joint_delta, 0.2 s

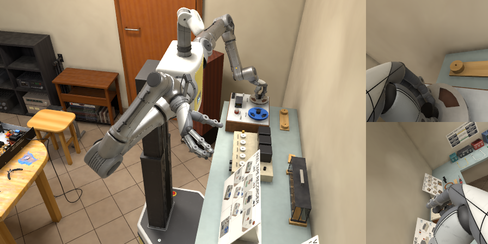R joints -46 67 109 143 -106 105 -49, 258 -532 669, 91 -9 -39, -16 -97 -16, 104, tips 9 -10 133, 25 112 135, 7 113 135, -11 113 131. L joints 42 92 -101 112 6 -47 134, 452 574 144, 0 0 -100, -72 -69 0, 20, tips 15 -30 134, 25 -65 135, 7 -67 135, -11 -43 69. Torso joints 906. Base. Camera 321 -1283 1305, -17 78 -61, 98 20 -1

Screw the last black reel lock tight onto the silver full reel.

R500502498500498500502500t500500500 L437529548412270737473485t501485496i499504498m500506498r500500497 B500500500
